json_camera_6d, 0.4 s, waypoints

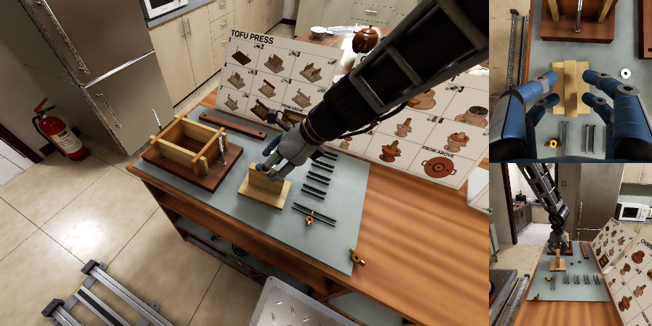R 63 1 514, -45 40 80, 40 -71 58, 32, tips 19 -24 146, 18 24 147, -18 24 146, -18 -24 146. Base. Camera 534, 0 -63 -78
{"arm": {"position": [0.063, 0.001, 0.514], "rotation": [-0.802, -0.576, -0.159, 0.398, -0.714, 0.576], "gripper": 0.032, "thumb": [0.019, -0.024, 0.146], "index": [0.018, 0.024, 0.147], "middle": [-0.018, 0.024, 0.146], "ring": [-0.018, -0.024, 0.146]}, "base": [0.000, 0.000, 0.000]}

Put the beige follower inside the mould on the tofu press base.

{"arm": {"position": [0.063, 0.028, 0.545], "rotation": [-0.802, -0.575, -0.159, 0.398, -0.714, 0.576], "gripper": 0.032, "thumb": [0.019, -0.025, 0.146], "index": [0.018, 0.023, 0.147], "middle": [-0.018, 0.024, 0.146], "ring": [-0.018, -0.025, 0.146]}, "base": [0.000, 0.000, 0.000]}
